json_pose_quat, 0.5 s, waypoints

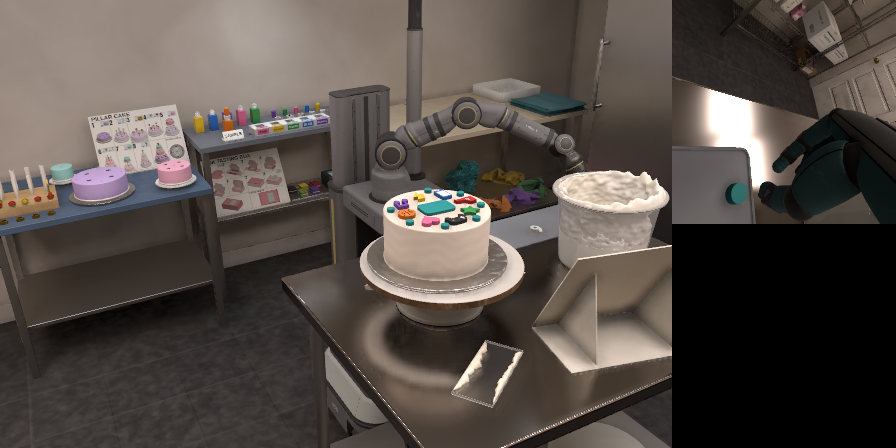R 436 502 63, 13 -14 -98, 73 68 0, 5, tips 13 26 103, 13 52 104, 5 36 61. Base. Camera 1787 -978 895, -83 37 -42, 43 90 -4
{"arm": {"position": [0.436, 0.502, 0.063], "rotation": [0.086, 0.396, 0.913, -0.040], "gripper": 0.005, "thumb": [0.013, 0.026, 0.103], "index": [0.013, 0.052, 0.104], "middle": [0.005, 0.036, 0.061]}, "base": [0.000, 0.000, 0.000]}

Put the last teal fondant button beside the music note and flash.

{"arm": {"position": [0.434, 0.493, 0.064], "rotation": [0.088, 0.471, 0.877, -0.044], "gripper": 0.013, "thumb": [0.013, 0.021, 0.105], "index": [0.013, 0.057, 0.106], "middle": [0.005, 0.036, 0.063]}}
